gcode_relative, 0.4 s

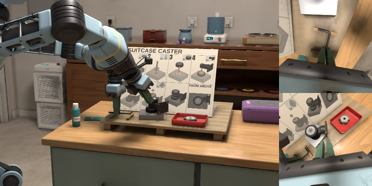R 686 -112 801, 54 33 -77, 52 -86 0, 9. L 576 -8 729, 0 -1 -100, -50 -87 1, 4. Base. Camera 338 -1491 1154, 21 95 -23, 98 -22 -1

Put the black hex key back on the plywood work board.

T1 G91 G1 X0.0 Y0.0 Z0.0 A0.0 B0.0 C0.0 S0.3
T2 G91 G1 X0.7 Y0.0 Z-8.5 A0.0 B0.0 C0.0 S0.3
